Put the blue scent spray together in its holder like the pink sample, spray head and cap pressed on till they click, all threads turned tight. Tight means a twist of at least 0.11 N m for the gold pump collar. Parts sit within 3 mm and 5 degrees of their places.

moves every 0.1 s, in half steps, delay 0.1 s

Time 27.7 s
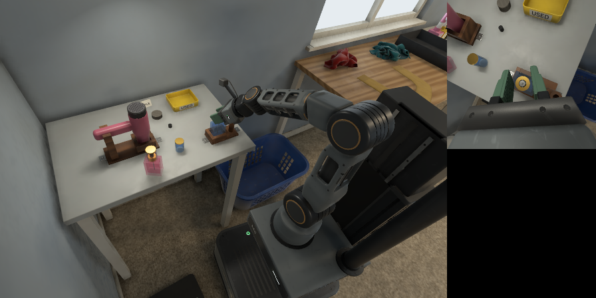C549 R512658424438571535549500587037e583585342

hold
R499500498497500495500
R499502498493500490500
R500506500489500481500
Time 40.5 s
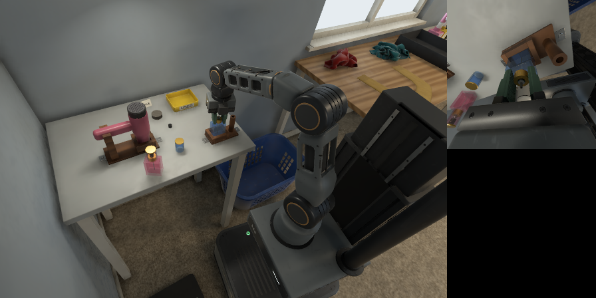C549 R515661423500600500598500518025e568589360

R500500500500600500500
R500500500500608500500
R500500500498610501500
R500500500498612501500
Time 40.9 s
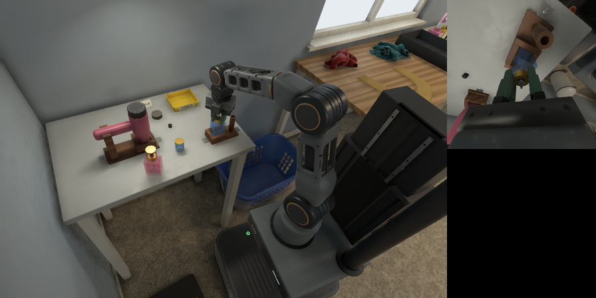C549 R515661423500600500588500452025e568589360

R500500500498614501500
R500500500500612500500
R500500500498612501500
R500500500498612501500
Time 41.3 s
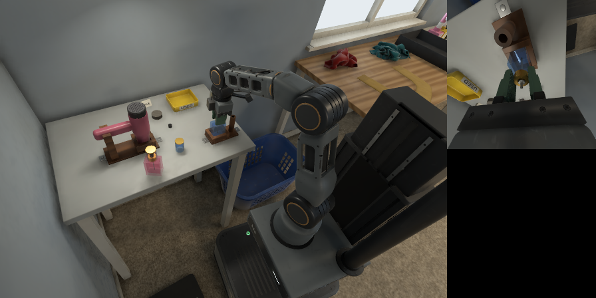C549 R515661423500600500525500403025e568589360

R500500500497612499500
R500500500497612499500
R500500500498612501500
R500500500498612501500
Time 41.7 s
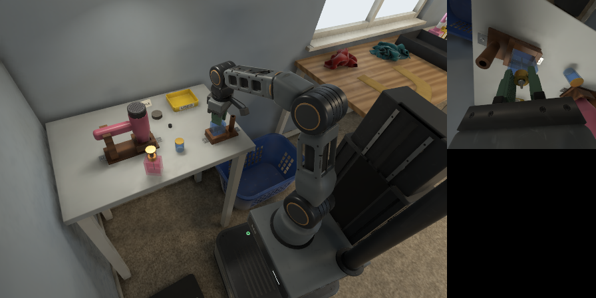C549 R515661423500600500445500417025e568589360

R500500500498612501500
R498500501498612501500
R497500499498612501500
R497500499498612501500
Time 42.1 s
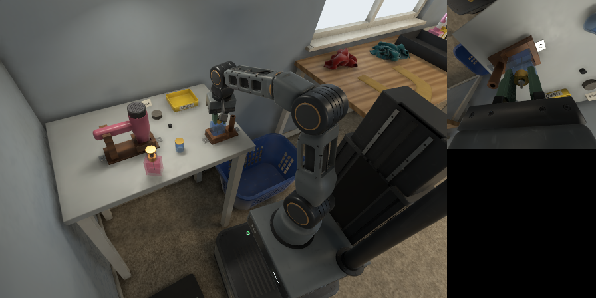C549 R515661423500600500401500484025e568589360

R500500500500612500500
R500500500500612500500
R500500500498612501500
R500500500498612501500
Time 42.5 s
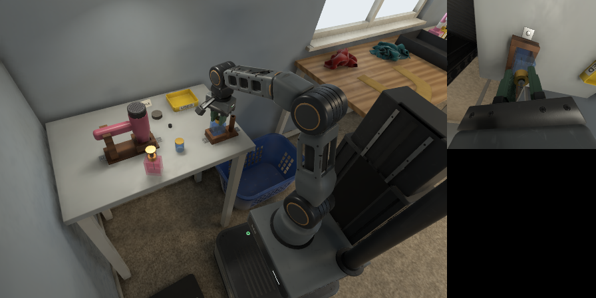C549 R515661423500600500421500562025e568589360

R500500500498612501500
R500500500500612500500
R500500500500608500500
R500500500500590500500
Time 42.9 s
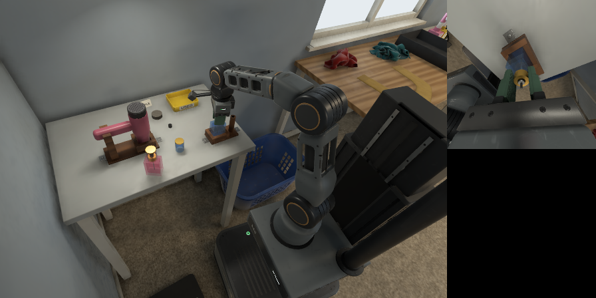C549 R515662423500600500493500600025e568589360

R500500500498564501510
R500500500500536500508
hold
hold
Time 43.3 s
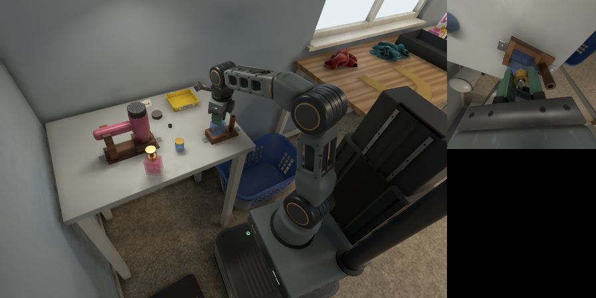C549 R515662423500600500541500591025e568589360

R500498500500494500500
R500498500500476500500
R500500500500452500500
R500500500500424500500
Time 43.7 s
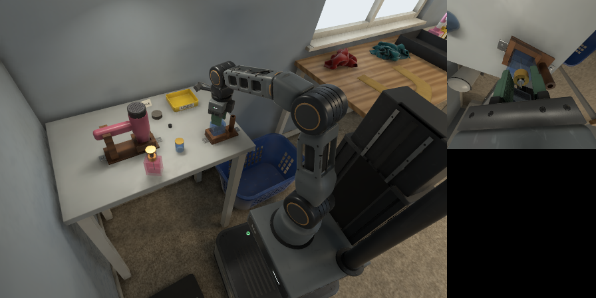C549 R515661423500600500535500594033e568589360

R500500500500402500500
R500500500500390500500
R500500500501388502500
R500500500503388501500
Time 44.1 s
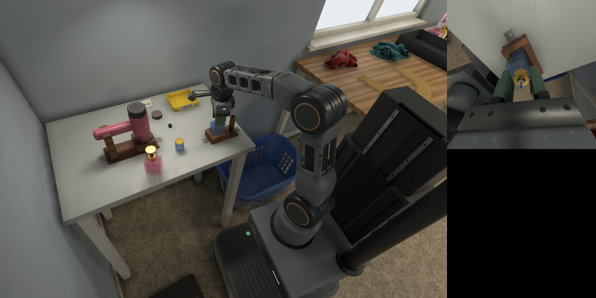C549 R515661423500600500470500595033e568589360

R500500500502388499500
R500500500502388499500
R500500500500388500500
R500500500500388500500
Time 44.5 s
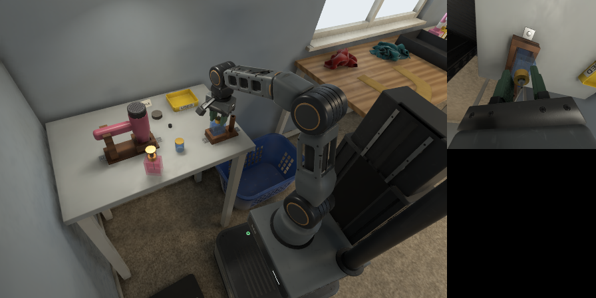C549 R515662423500600500409500542033e568589360

R500500500502388499500
R500500500503388501500
R500500500500388500500
R500500500500388500500
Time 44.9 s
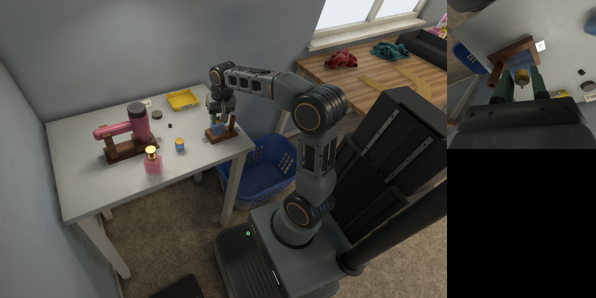C549 R515661423500600501408500462033e568589360

R500500500502388499500
R500500500503388501500
R500500500502388499500
R500500500500388500500
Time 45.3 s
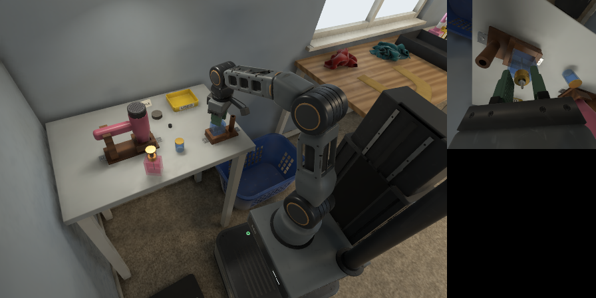C549 R515662423500600500466500406033e568589360

R500500500500388500500
R500500500502388499500
R500498500503388501500
R500500500501388502500
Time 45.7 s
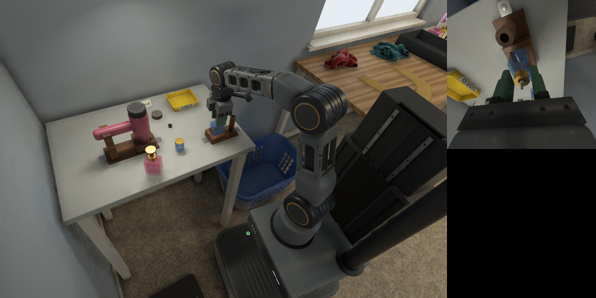C549 R515662423500600500546500411033e568589360

R500500500500388500500
R500500500502388499500
R500500500503392501500
R500500500503412501500
